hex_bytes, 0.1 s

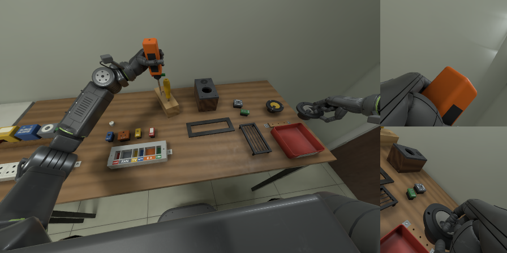R 479 359 320, -10 99 12, -32 -14 94, 7, tips 14 25 91, 15 51 93, 6 38 53, -9 36 47, -18 35 42. L -96 204 458, 100 -6 -5, -3 21 -98, 26, tips 20 -3 104, 17 -44 99, 4 -38 92, -9 -37 91, -24 -43 90. Base. Camera 523, 0 80 60, 100 0 0

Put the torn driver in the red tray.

80574E8C3800800800FFF800800800800800800800800800800800800800800800800800800800800800DF4800800800800800800800800800800800800800800800800800800
